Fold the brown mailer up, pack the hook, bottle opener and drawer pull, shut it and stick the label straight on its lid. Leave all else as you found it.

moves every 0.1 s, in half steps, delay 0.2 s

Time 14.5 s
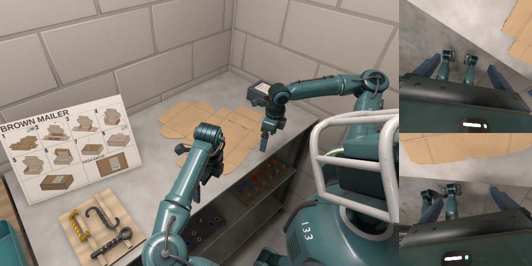C542 R565683434500600499552501586110e640621437 L504673373499600499553501585110e481636304

hold
B502498495
B508491482
B515483464
B521475448
B525470438
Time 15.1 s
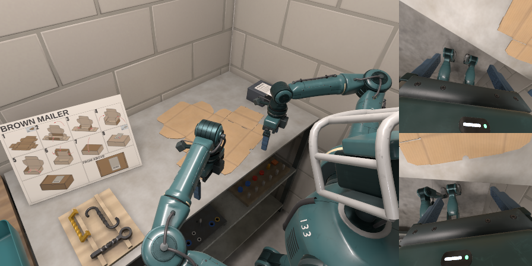C542 R569683438500600500554500584110e642621438 L505673379499600500555500583110e481636308

B526467434
B525469437
B522473445
B517480459
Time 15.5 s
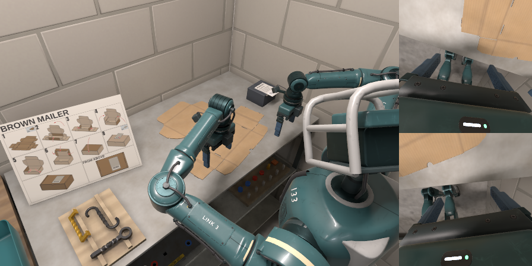C542 R589683457500600499569501573110e660621443 L516674410499600500570501572110e479636343

B510489476
hold
hold
hold
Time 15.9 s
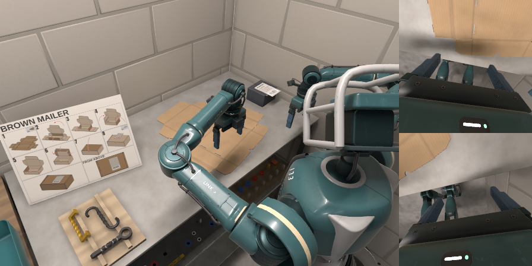C542 R603683466500600499576501565110e674621445 L525674428499600499577501564110e482636369

hold
hold
hold
hold
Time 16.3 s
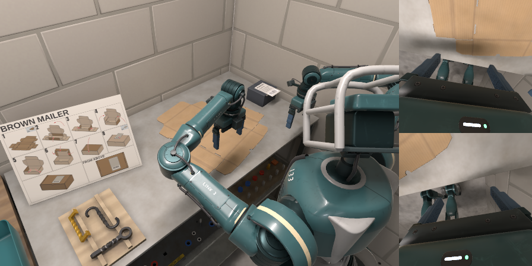C542 R602683465500600499576501565110e674621445 L524673427499600500576501564110e481636368

R499500503
R496500506503496503500
R489500511505494509500
R483500517510490513500e511510496
R477500524514486518500e513512495
R471496531519480522500e515516494
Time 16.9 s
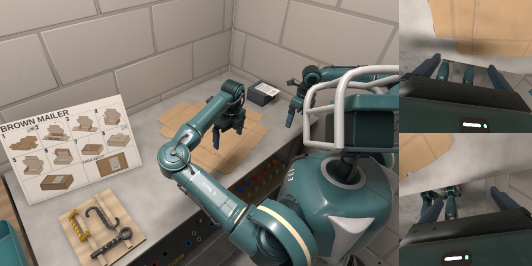C542 R601683467497600501574501567110e674622445 L524673427499600500577501564110e481636368

R464492535523476525500e518522495
R459488537528474528500e518528497
R451480540533470530500e518530497
R444470543541464533500e518536497
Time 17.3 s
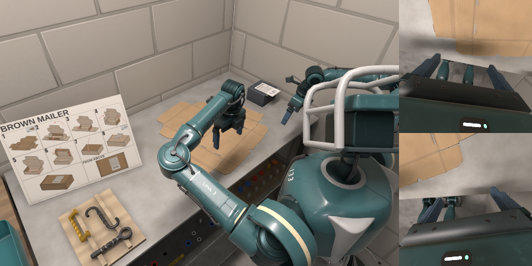C542 R595682473481597512564503577110e677625444 L524673427499600500577501564110e481636368

R439458543546460536500e518540497
R434446539553458537500e517546500
R431432533559458537500e514550503
R431418527568458538500e510554505
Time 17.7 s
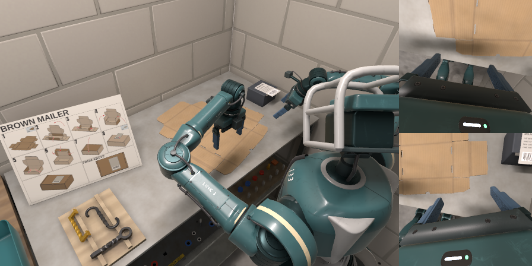C542 R584676482453583529543492590110e681632444 L524673427499600500577501564110e481636368

R434402524574460540500e507554506
R441390514578464540500e502558510
R448386505578470540500e497556514
R453386490575472539500
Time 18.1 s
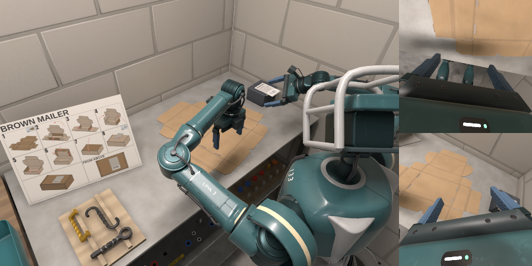C542 R569659488423548542522457588110e683643444 L524673427499600500577501564110e481637368

R460394475574472536500e483546522
R463400459575472533500e476538522 Le499498498
R466412447574472529500e470534527
R466428436568472527500
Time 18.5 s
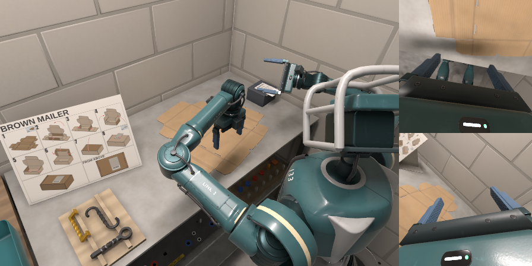C542 R559636486407500537523422558110e681654448 L524673427499600500577501564110e481636368

R466446429564472522500e464520529
R466462419564470516500e460510530
R463480405570468509500
R461500399571466505500
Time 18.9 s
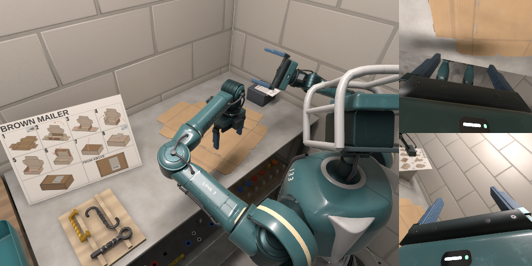C542 R552620473406469509533407519110e675659453 L524673427499600500577501564110e481636368

R463518400568466499500
R467536403569466495500
R471556408573468489500e456472526
R476576417578468487500e457462523
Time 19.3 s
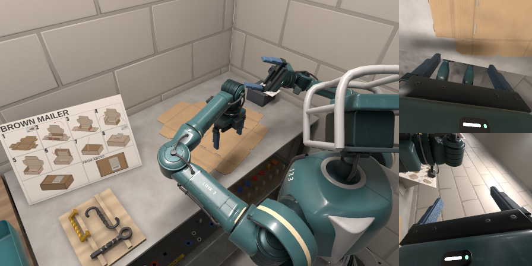C542 R544619452410470470537409480110e665659460 L524673427499600500577501564110e481636368

R483594429586466484500e456460519 Le500500500
R490612448592462483500e453456518
R501622470594460483500e456456515
R513620495591460480500e457452510
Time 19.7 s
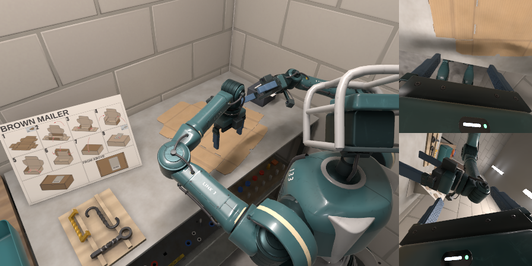C542 R539634434420504440540429442110e656653465 L524673427499600500577501564110e481636368

R522612519588462477500e462452506
R529600540582464474500e465454503
R533586556575468473500e468454500
R536568565568472471500e473456498
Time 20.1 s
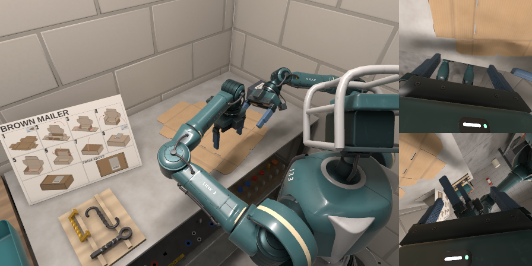C542 R541659432443556440554471421110e647643467 L524673427499600500577501564110e481636368

R538550571561474470500e477458496
R539534573555478470500e478460493
R538520569547482473500e482462492
R535510562540486476500e486468492
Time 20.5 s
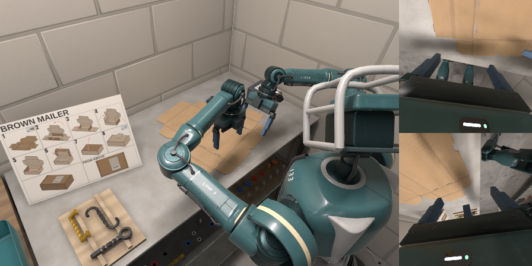C542 R549675446468589468569498427110e641634467 L524673427499600500577501564110e481636368

R529504553534490478500e489474494
R526500544527494481500e490482495
R519496531518496486500e494484496
R512496521512496491500
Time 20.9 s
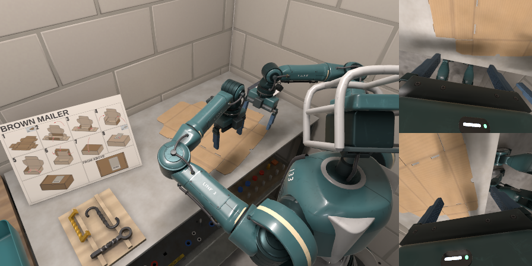C542 R556678459487599494577506436110e638628465 L524673427499600500577501564110e481636368

R506498510507498495500
hold
hold
hold
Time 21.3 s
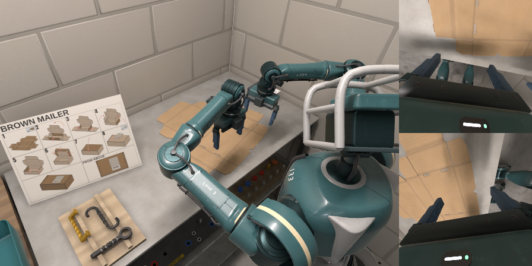C542 R559677464495600504579507439110e637625465 L524673427499600500577501564110e481636368

hold
R499500498
hold
R499500498
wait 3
R500504500500500500460 L495504515500480496460e504486499
R498508501500500500460 L488508530501460491460e507482502
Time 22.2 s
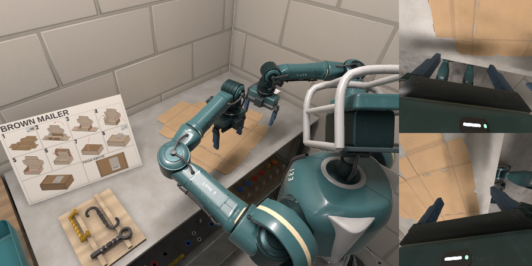C542 R559677464495600504579507439110e637625465 L524673427499600500577501564110e481636368

R498510501500500500460 L487508537501452491460
R500510500500500500460 L487510537501452491460
R502510499500500500460 L487510537501452491460
R500510500 L485510538501452491460
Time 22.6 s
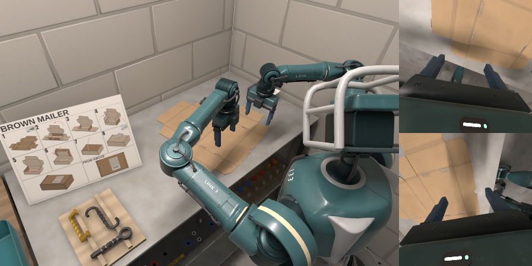C542 R559679464495600504579507439083e637626465 L522675433504600500556497583088e482634368

R498510501 L487510537501452491462
R500510500 L486510536501452491500
R500510500 L484508536501452491500
R500510500 L485508538501452491500
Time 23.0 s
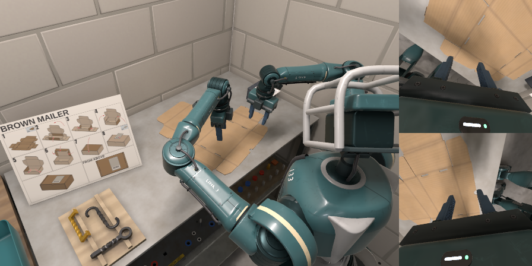C542 R559681464495600504579507439048e637627465 L519677441510599503524494597052e484636371

R500510500 L487510539501454491500
R501510502 L487510537503454490500
R501508502 L485508538503452490500
R500508500 L485508538501452491500
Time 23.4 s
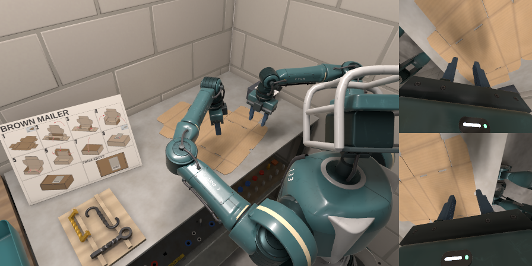C542 R559683464495600504579507439048e637628465 L516679449515599508489494599036e486638373

R500510500 L485510538501452491500
R500510500 L485510538501452491500
R499510498 L485508538501452491500
R500510500 L485508538501452491500
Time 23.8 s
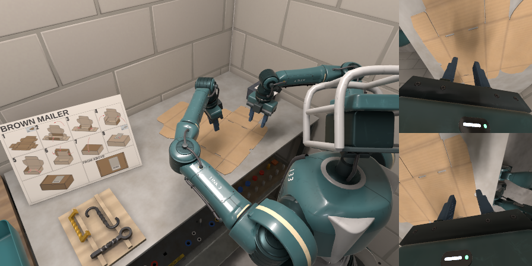C542 R559685464495600504579507439048e637629466 L513681457518597515450496587036e488640376

R500510500 L483508539503452490500
R500508500 L484508536503456490500
R500504500 L490506523502472495500
hold
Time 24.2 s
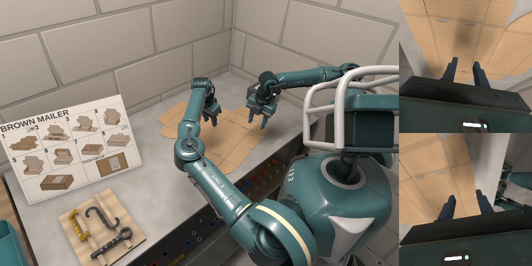C542 R559687464495600504579507439048e637629466 L510683465518596522426499567036e491641378

L500498500500500500500
hold
hold
R495532482 L514534514505500496500
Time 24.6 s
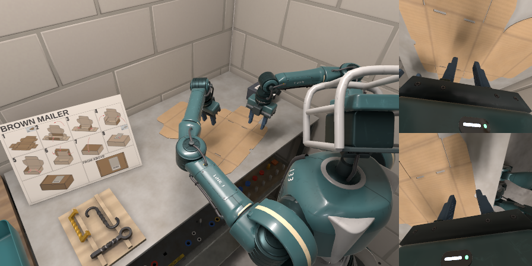C542 R559687464495600504579507439048e637629466 L509683466518596523421500561036e492641379

R493564466e488514507 L527568526509500495500
R491580461e484516508 L531586531510500492500
R493572466e484518508 L531578529510500492500
R496558478e483518507 L524570523507500495500
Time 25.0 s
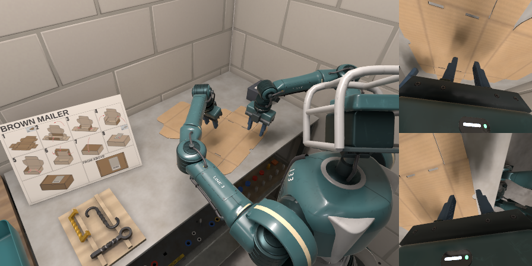C542 R558696460495600504579507439048e636631467 L513692470521594527421500561036e492646380

R496546491 L515560516504500499500
R497540497 L507550508
R496538500 L505542502
R490522506 L506538498
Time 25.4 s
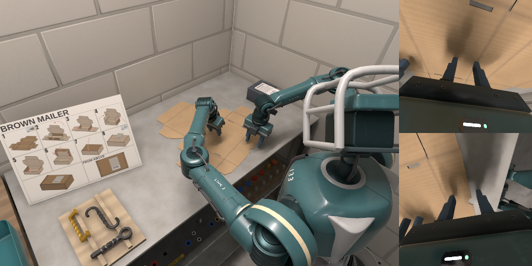C542 R557708456495600504579507439048e632635468 L517707474524592530421500561036e495654383

R484510513 L505540496500500500500
R477510518 L505544496
R473510524
R479510519
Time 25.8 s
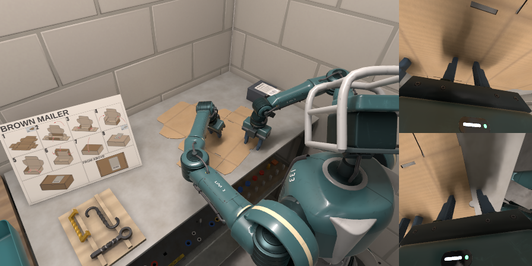C542 R556710456496600504579505439050e629636469 L517709474524591533421499561035e494657382

hold
hold
R490502513501502504500
R490496513498502501500 L506542498
R488492513496502495500
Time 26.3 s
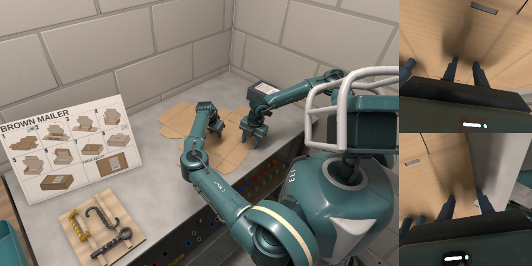C542 R554710457497600503579505439050e627637469 L517709474524591533421499561035e494657382

R484488515492500490500
R484486515491500488500
R482484515489500489507
R482484515489502487500
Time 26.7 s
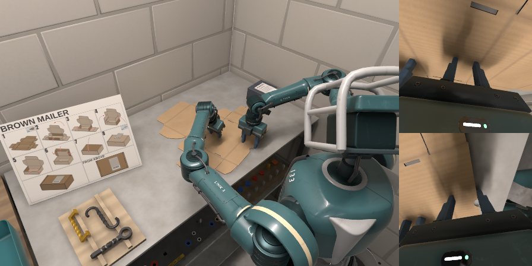C542 R554709458504600497579495439051e623637469 L517709474524591533421499561035e494657382

R482484515489502487500
R484486515492502490500
R488488513494502496490
R501498502505500509500e519486499
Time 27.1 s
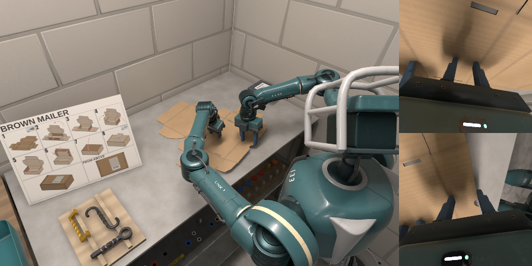C542 R553707458515598489578481440052e618637468 L517709474524591533420499561035e494657382

R514508492518500523486
R519512488525502531500
R521512488526502533500
R513516490523500532500 L505542496
